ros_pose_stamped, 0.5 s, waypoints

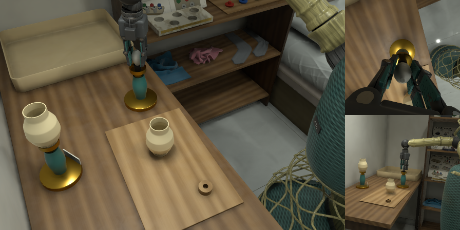R 793 -147 995, 0 0 -100, -100 8 0, 31. Base. Camera 611 720 1597, 5 -71 -70, -100 -7 0
pose: {position: {x: 0.7926, y: -0.1475, z: 0.9952}, orientation: {x: 0.678, y: -0.735, z: -0.001, w: 0.001}}
gripper: {position: 0.0314}
base: {forward: 0.0000, left: 0.0000, turn_left: 0.000}

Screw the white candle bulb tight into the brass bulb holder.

pose: {position: {x: 0.7926, y: -0.1478, z: 0.9954}, orientation: {x: 0.628, y: -0.778, z: -0.001, w: 0.001}}
gripper: {position: 0.0290}
base: {forward: -0.0006, left: 0.0000, turn_left: 0.000}
